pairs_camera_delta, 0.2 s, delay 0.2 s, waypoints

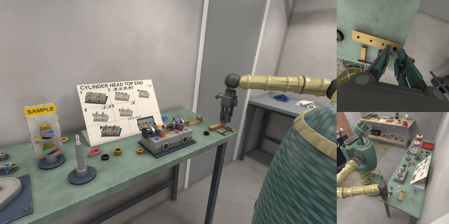R 342 43 1079, -6 93 35, 79 -17 59, 19. Base. Camera 456, 5 -94 -35

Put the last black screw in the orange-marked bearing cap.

position x=-1 y=+11 z=+4 rotation rx=+0.1 ry=-0.4 rz=-0.4 | base forward=+0 left=+0 turn_left=+0.0
